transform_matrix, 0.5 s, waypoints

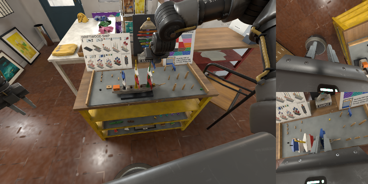R 619 -234 1107, 64 -11 -76, -12 -99 4, 12. L 526 423 1001, -11 -9 -99, 67 -74 -1, 35. Base. Camera 125 -19 1454, 62 -16 -76, -26 -97 0
right matrix: 0.760 -0.125 0.637 0.619 -0.068 -0.991 -0.113 -0.234 0.646 0.043 -0.762 1.107; gripper: 0.012
left matrix: 0.736 0.668 -0.108 0.526 0.662 -0.744 -0.090 0.423 -0.141 -0.005 -0.990 1.001; gripper: 0.035
base: 0.000 0.000 0.000

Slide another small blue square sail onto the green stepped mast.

right matrix: 0.760 -0.125 0.638 0.630 -0.068 -0.991 -0.113 -0.228 0.647 0.042 -0.762 1.104; gripper: 0.000
